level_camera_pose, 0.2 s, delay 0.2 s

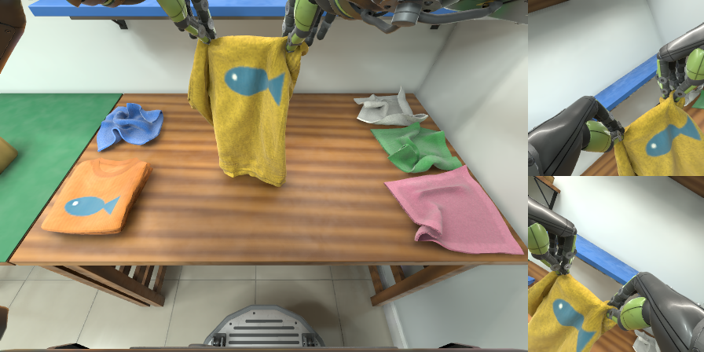R 43 138 376, -20 88 44, -6 -46 89, 0, tips 16 38 125, 22 52 126, 8 51 126, -13 47 121, -28 49 109. L -91 138 396, 32 88 36, -31 46 -84, 0, tips 15 -42 124, 21 -50 125, 6 -50 126, -13 -47 121, -28 -49 109. Base. Head 0 52. Camera 489, 0 78 62, 100 0 0
R511535344480588544494454589000t500500500i500500500m500500500r500500500l500500500 L477534349532588536469546416000t500500500i500500500m500500500r500500500l500500500 B500500500 E500500

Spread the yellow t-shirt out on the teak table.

R513521341489581557508443582000t505542475i496474487m496487493 L481520352543581540459557429000t506461475i498523488m499513492l500499500 E501500
